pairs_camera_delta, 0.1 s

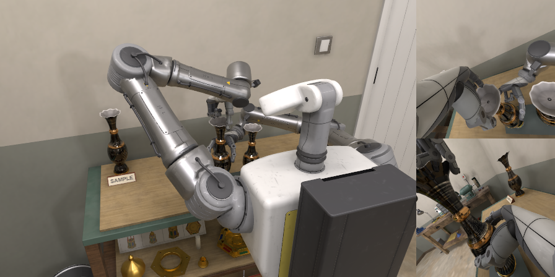R 51 80 1244, -6 77 -63, -100 -1 8, 74, tips 11 5 134, 27 94 135, 7 98 135, -11 46 60. L 48 -60 1162, 3 88 48, 61 37 -70, 48, tips 12 -7 134, 17 -95 135, 7 -47 77, -11 -43 68. Base. Camera 1593, -3 -88 -48

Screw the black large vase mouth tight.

R: position x=+1 y=+4 z=+2 rotation rx=+0.1 ry=+0.1 rz=-0.1 grip=-15 thumb thumb_x=+3 thumb_y=+24 thumb_z=-2 index index_x=-2 index_y=-13 index_z=-1 middle middle_x=-1 middle_y=-13 middle_z=-1 ring ring_x=+0 ring_y=-1 ring_z=+1 | L: position x=+0 y=+0 z=+1 rotation rx=+0.1 ry=+7.0 rz=+3.9 grip=-15 thumb thumb_x=+0 thumb_y=-14 thumb_z=+0 index index_x=+0 index_y=+15 index_z=+0 middle middle_x=+0 middle_y=+0 middle_z=-3 ring ring_x=+0 ring_y=+0 ring_z=-3 | base forward=+0 left=+0 turn_left=+0.0
